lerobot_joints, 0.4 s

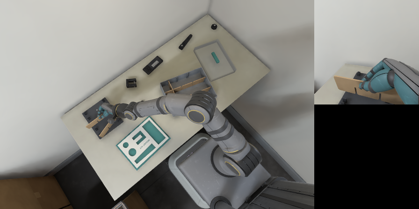R joints -4 52 30 88 0 -10 33, 588 338 90, 6 73 -68, 100 -8 0, 0, tips 12 35 105, 14 46 105, 6 37 55. Torso joints 537. Base. Camera 218 245 992, 26 -17 -95, -62 -78 -3
{"j1.pos": -4.2, "j2.pos": 52.3, "j3.pos": 29.6, "j4.pos": 88.1, "j5.pos": -0.1, "j6.pos": -10.3, "j7.pos": 33.0, "grip.pos": 0, "thumb_x.pos": 12.4, "thumb_y.pos": 34.9, "thumb_z.pos": 104.9, "index_x.pos": 13.6, "index_y.pos": 46.0, "index_z.pos": 105.3, "middle_x.pos": 5.7, "middle_y.pos": 37.1, "middle_z.pos": 55.3, "t1.pos": 537.1, "forward.pos": 0.0, "left.pos": 0.0, "turn_left.pos": 0.0}

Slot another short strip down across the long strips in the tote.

{"j1.pos": -4.5, "j2.pos": 46.3, "j3.pos": 29.2, "j4.pos": 88.8, "j5.pos": 2.2, "j6.pos": -5.8, "j7.pos": 33.8, "grip.pos": 0, "thumb_x.pos": 13.3, "thumb_y.pos": 42.4, "thumb_z.pos": 102.3, "index_x.pos": 14.7, "index_y.pos": 38.7, "index_z.pos": 102.9, "middle_x.pos": 5.7, "middle_y.pos": 37.0, "middle_z.pos": 54.0, "t1.pos": 537.1, "forward.pos": -0.1, "left.pos": 0.1, "turn_left.pos": 0.0}
